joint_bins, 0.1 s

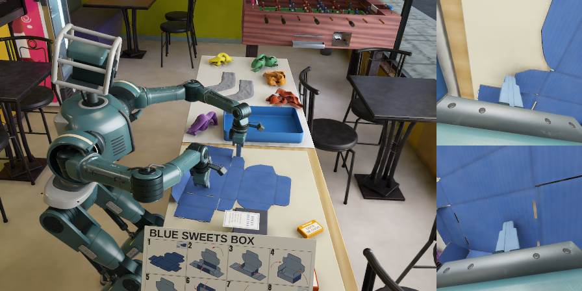R joints 99 27 -105 105 -86 56 -100, 440 -1 27, 11 34 -93, -4 -94 -35, 0. L joints 86 38 -84 80 85 -94 38, 543 227 34, 0 2 -100, -5 -100 -2, 0. Torso joints 268. Base. Camera 625 -1172 964, -10 84 -54, 99 14 3

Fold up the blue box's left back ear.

126 128 127 128 126 126 128 1 130 126 128 129 129 126 131 1 132 128 128 128
